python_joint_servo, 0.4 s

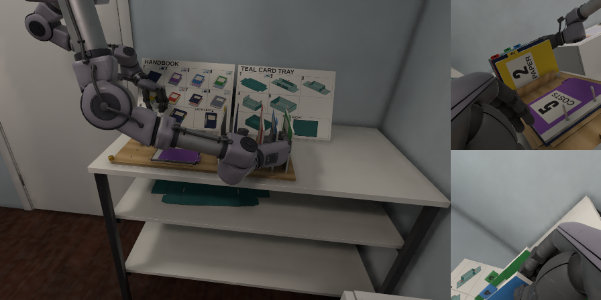R joints 4 17 69 129 -38 -27, 543 -205 144, 41 91 0, 91 -41 0, 0, tips 14 40 124, 21 55 125, 5 55 125, -12 56 121, -30 57 109. L joints -51 17 128 67 -39 -52, 182 164 104, 11 -42 -90, -81 49 -33, 30, tips 15 -24 124, 22 -69 126, 5 -69 125, -11 -40 66, -27 -38 60. Torso joints 602. Base. Camera 192 -885 491, 23 85 -48, 97 -24 5
right.servo_j([0.075, 0.296, 1.197, 2.257, -0.666, -0.472])
right.gripper.move(0.000)
right.move_thumb(0.014, 0.040, 0.124)
right.move_index(0.021, 0.055, 0.125)
right.move_middle(0.005, 0.055, 0.125)
right.move_ring(-0.012, 0.056, 0.121)
right.move_little(-0.030, 0.057, 0.109)
left.servo_j([-0.894, 0.288, 2.241, 1.169, -0.674, -0.900])
left.gripper.move(0.030)
left.move_thumb(0.015, -0.024, 0.124)
left.move_index(0.022, -0.069, 0.126)
left.move_middle(0.005, -0.069, 0.125)
left.move_ring(-0.011, -0.040, 0.066)
left.move_little(-0.027, -0.038, 0.060)
torso.move(0.602)
base.move(0.000, 0.000, 0.000)

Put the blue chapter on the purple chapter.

right.servo_j([-0.035, 0.280, 1.611, 1.584, -0.508, 0.131])
right.move_thumb(0.020, 0.074, 0.106)
right.move_index(0.020, 0.037, 0.117)
right.move_middle(0.005, 0.044, 0.120)
right.move_ring(-0.012, 0.052, 0.119)
right.move_little(-0.030, 0.054, 0.109)
left.servo_j([-0.894, 0.290, 2.241, 1.169, -0.673, -0.900])
